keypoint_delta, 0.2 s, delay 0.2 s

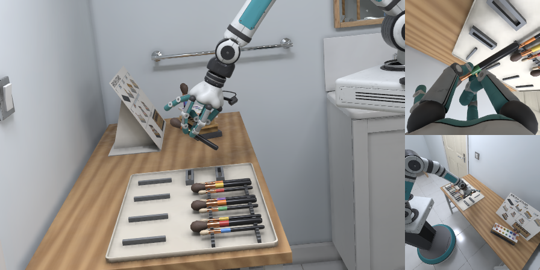R -70 416 1610, -49 87 1, -31 -16 -94, 17, tips 0 -10 149, -20 7 93, 10 17 149, -11 16 150, -110 -36 130. Base. Camera 571, -3 26 97, 100 10 0

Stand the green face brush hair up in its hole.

R511496594465474513471479543t500508496i500500500m499496498r501495498l499499499 B500500500
